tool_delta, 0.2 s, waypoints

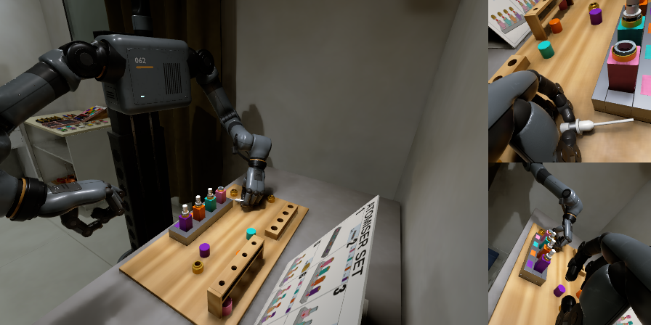R -263 313 392, 23 94 25, 64 -34 69, 9, tips 18 28 107, 25 64 109, 6 44 75, -13 40 67. L 14 481 722, -31 95 3, -19 -10 98, 1, tips 17 -33 107, 25 -55 109, 6 -44 70, -13 -40 61. Camera 493, 1 40 91, 100 -4 0

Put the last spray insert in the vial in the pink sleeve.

R500500500t500500500i499500500m500500500r500500499 L509499471501497500499t501495498i500505498m500500497r500500497
